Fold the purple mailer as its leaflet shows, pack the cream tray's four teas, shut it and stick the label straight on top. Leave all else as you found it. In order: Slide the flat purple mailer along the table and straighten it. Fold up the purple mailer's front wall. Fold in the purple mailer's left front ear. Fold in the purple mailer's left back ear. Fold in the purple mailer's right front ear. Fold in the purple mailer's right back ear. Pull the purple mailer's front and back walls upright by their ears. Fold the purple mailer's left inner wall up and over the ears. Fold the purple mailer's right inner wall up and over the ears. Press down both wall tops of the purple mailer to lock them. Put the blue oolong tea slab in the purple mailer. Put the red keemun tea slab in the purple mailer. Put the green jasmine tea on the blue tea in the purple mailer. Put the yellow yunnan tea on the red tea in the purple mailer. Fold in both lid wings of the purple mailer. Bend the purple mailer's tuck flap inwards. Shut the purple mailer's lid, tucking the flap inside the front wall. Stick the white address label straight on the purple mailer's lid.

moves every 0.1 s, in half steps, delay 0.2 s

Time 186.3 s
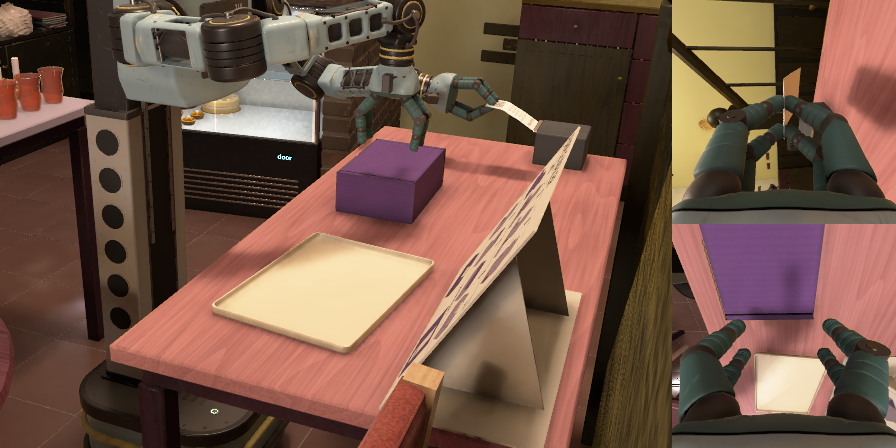C523 R529605603500600500593500464080t518452631i519548631m481548631r481452631e463560565 L585608679593510465490599503000t519506630i519495630m481495631r481506630e490616759

L378496371e469550391
L376496373e464542390
L369496380499502497500e456534394
L359496390e448528403
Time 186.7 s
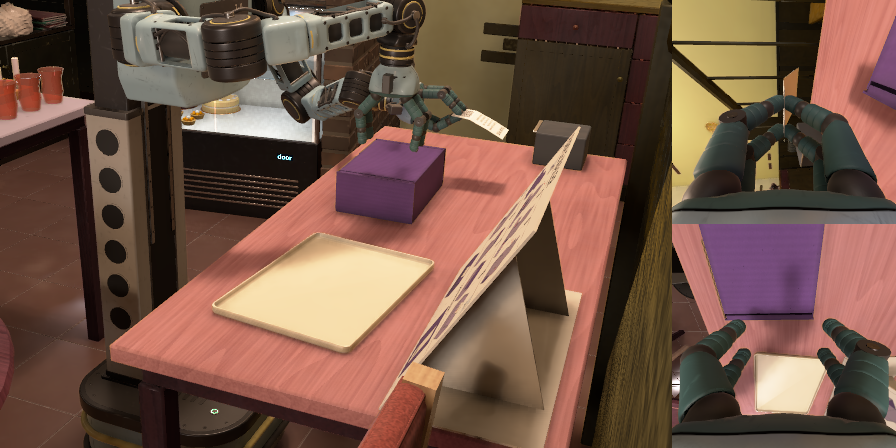C523 R529605603500600500593500464080t518452631i519548631m481548631r481452631e463560565 L564608657594509466492600503000t519506630i519495630m481495631r481506630e485626743

L352496405498500496500e443522414
L357496418e442514426
L391498444t500489494m500523486e456508448
L432500468
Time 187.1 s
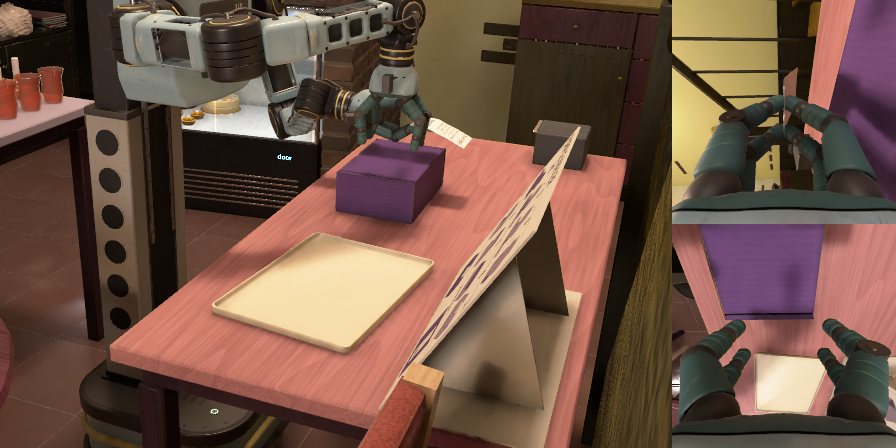C523 R529605603500600500593500464080t518452631i519548631m481548631r481452631e463560565 L541607637594508466493600503000t519506630i519495630m481495631r481506630e476632725

L470500487
hold
hold
hold
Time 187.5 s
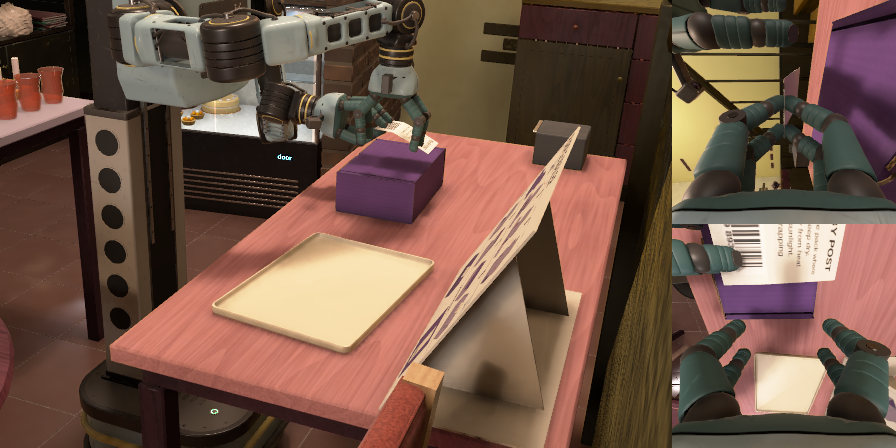C523 R529605603500600500593500464080t518452631i519548631m481548631r481452631e463560565 L527607629594507466494600502000t519506630i519495630m481495631r481506630e470633718

L491510503501500506500
R501498503t500494500i500505500m500505500r500495500 L482522505503498509500
R515500513498500496500t500483500i500517500m500517500r500483500 L475532507506498516500
R538504526496500492500t500485501i500517500m500518500r500483500 L476536510506498519500
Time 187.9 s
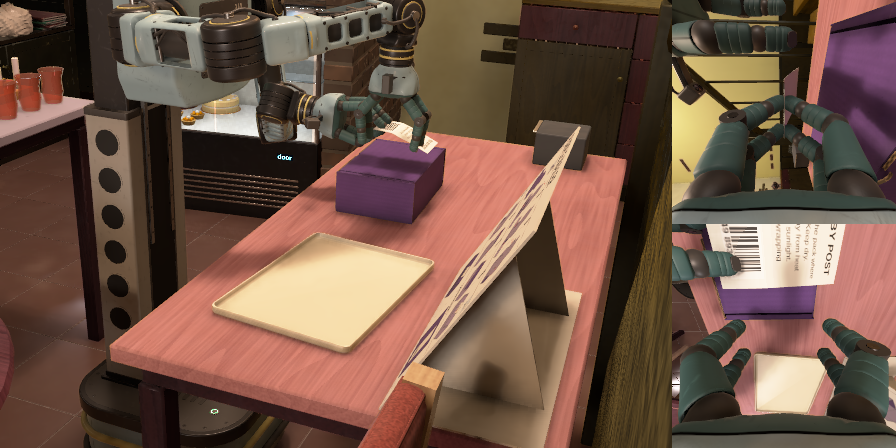C523 R529605603500600500593500464080t518452631i519548631m481548631r481452631e463560565 L526607629594507466493600502000t519506630i519495630m481495631r481506630e470633718

R573512549495500487500t500488500 L480536508508498523500
R597518567493500485500 L485534507509498528500
R594526572495498487500i500502500r500498500 L491528506513498534500
R571534566495498487500 L494522505514500536500
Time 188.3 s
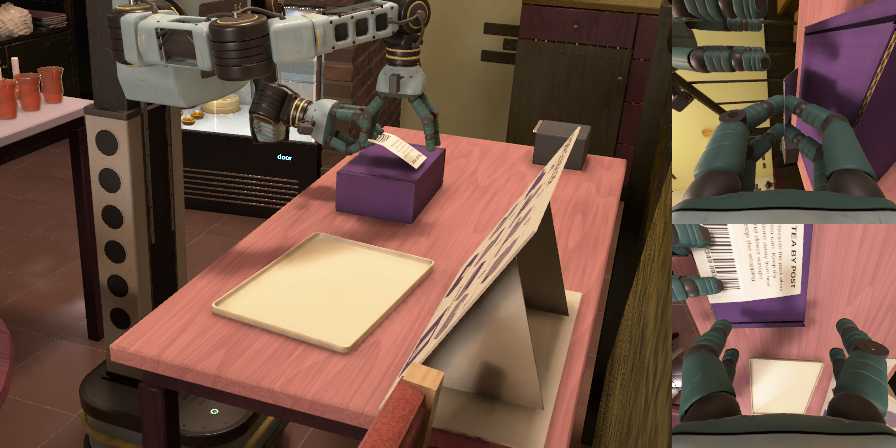C523 R535606607504600498593496464112t518436632i519564631m481564631r481436631e468560570 L522614630593518468483598506000t519506630i519495630m481495631r481506630e465634718

R541546550 L496514502512502535500
R522554535e517520529 L496508499510502531500e490498476
R508552520e509518516 L498504499507500522500
R503544509
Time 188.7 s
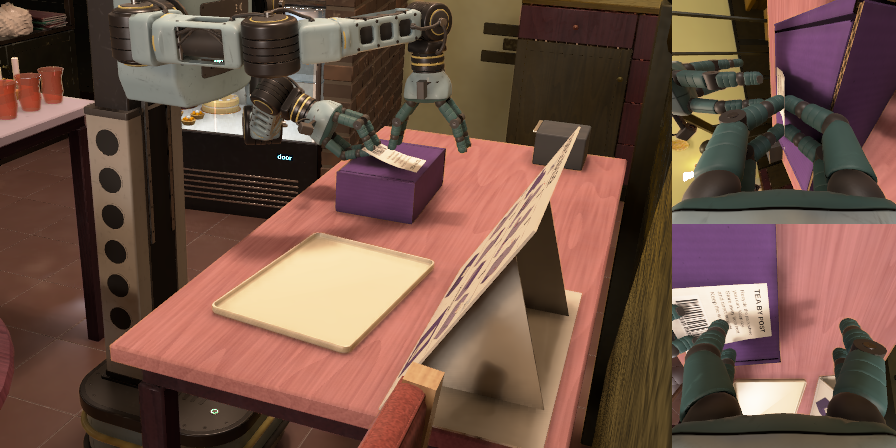C523 R549612618510599496593489465112t518434631i519566631m481566631r481434631e477562583 L521618630587539470463592513000t519506630i519495630m481495631r481506630e461633713

R499532504
R497524501 Lt500492497i500516491m500518490r500486492
R496524502 L497494501t500497499i500506497m500506497r500495498
R496522502 L497492501t500501500i500499500m500499500r500501500
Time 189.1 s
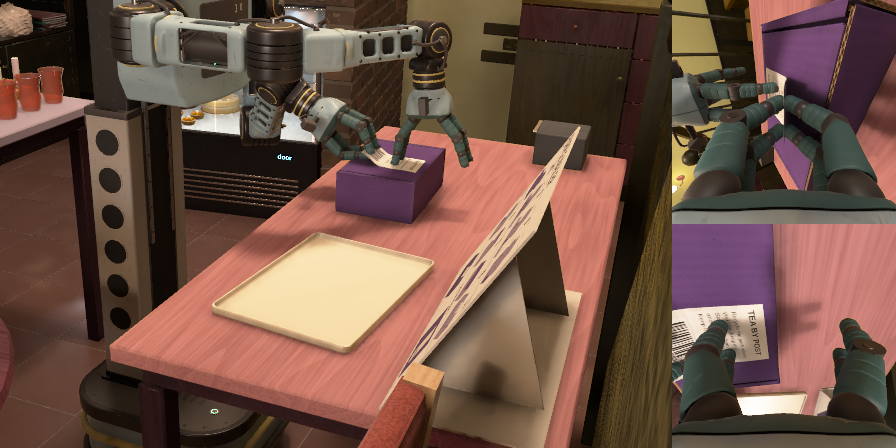C523 R550619620511599496593488465112t518434631i519566631m481566631r481433631e478565585 L521620630583548471454588516000t519506630i519495630m481495631r481506630e461633710

L499490502t500503500i500497500m500496500r500503500
L497490501t500505500i500495500m500495500r500505500
Rr500501501 L492492504502500501500t500512500i500487500m500486500r500511500
L484494506502500504500t500513500m500488500r500512500
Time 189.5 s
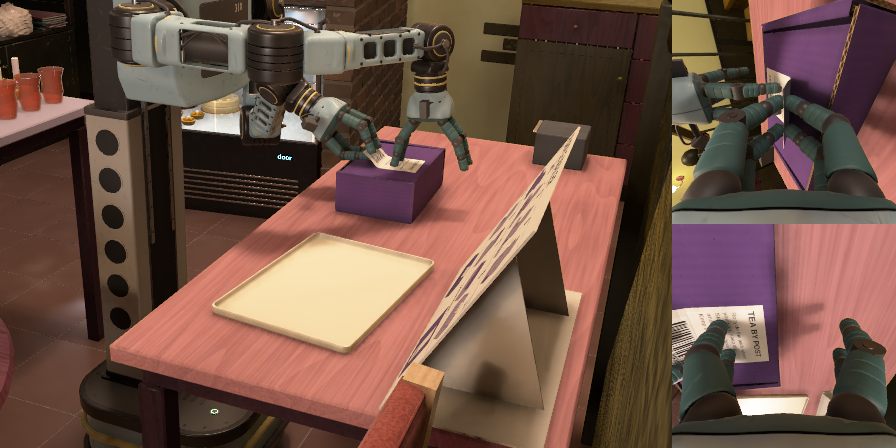C523 R550621620509600497593491465112t518434631i519566631m481566631r481433631e478566586 L521619630583548471454587516000t519508631i519494631m481494631r481509631e461632709

L480496508501500506500t500511499m500491500r500510499e500500500
Rr500502501 L477498508501500506500t500508500r500507499e506500502
L476498510502500504500t500507500m500499500
R497514501t501504501r500505502 L477498508502500504500t500504500i500501500m500502499r500500499
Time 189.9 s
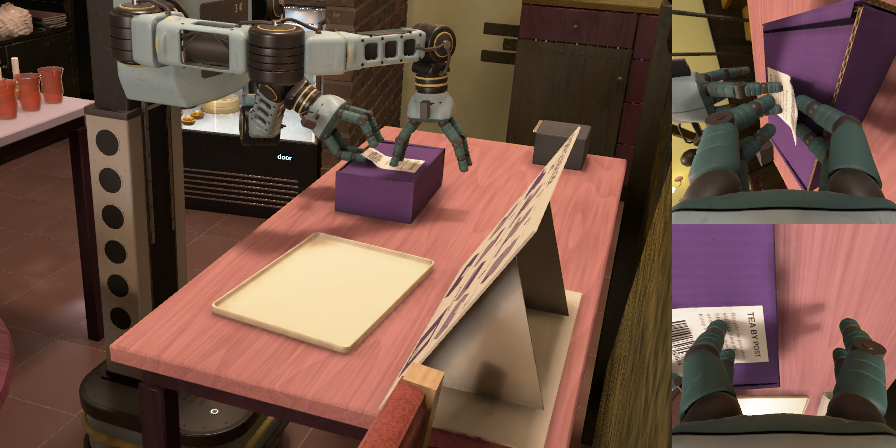C523 R550621620507600497593492465112t518433631i519566631m481566631r481432631e478566586 L521618630582550472452587516021t519519631i519482631m481482631r481521632e461632708

Rt501505502 L478498507t500495499i500509498m500511497r500489497
Rt501507503r500508503 L478498507502500504500t500489497i500518494m500518493r500479493
Rr500509504 Lt500486495i500521491m500521491r500475490
Rt500509504r500511504 L481494506502500504500t500492497i500511495m500511495r500485494
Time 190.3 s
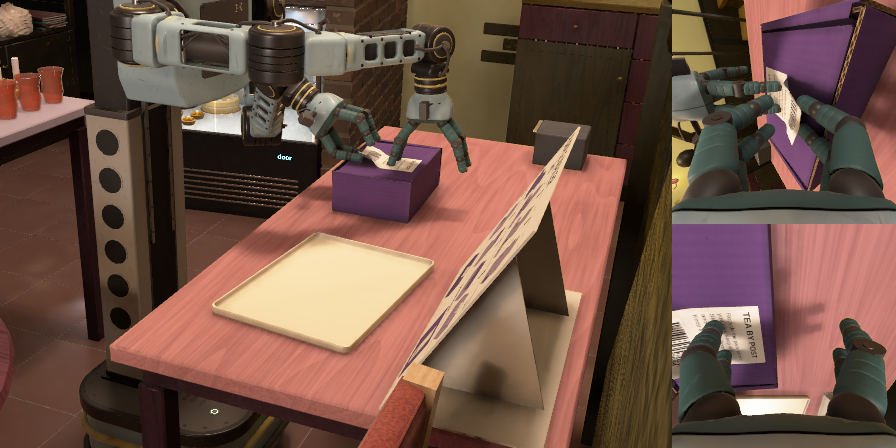C523 R550621620507600497593492465112t519430629i519566631m481566631r481429629e478566586 L519618631581552472450585516021t519520630i519483630m481483630r481522631e461632709

Rt500512505r500514505 Lt500496499i500503499m500503500r500493497e505498496
Rt500513505r500516506 L488492504502500504500t500499501i500496503m500498503r500498500
Rt500515506r500517507 L488492504t500500501i500494504m500496503r500500501e511498498
Rt500516506r500518507 L488494504501500503500
